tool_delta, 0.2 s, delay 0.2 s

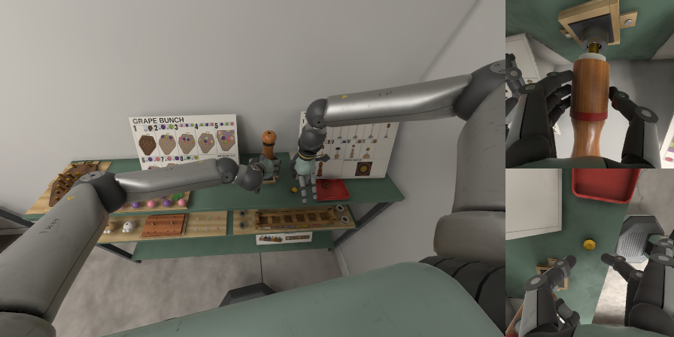R 184 556 411, 0 100 0, 27 0 -96, 38, tips 0 -30 144, 23 98 134, 0 25 146, -23 102 129. L 60 523 484, 29 55 78, -94 1 34, 52, tips 0 36 145, 23 -32 147, 0 -34 146, -23 -30 147. Base. Camera 635, 0 76 65, 100 0 0

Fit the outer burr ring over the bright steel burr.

R501498500500500500502t500501500i500504496m500503501r500501500 L519500512500500500485t500472492i500515497m500517497r500512498 B500500500
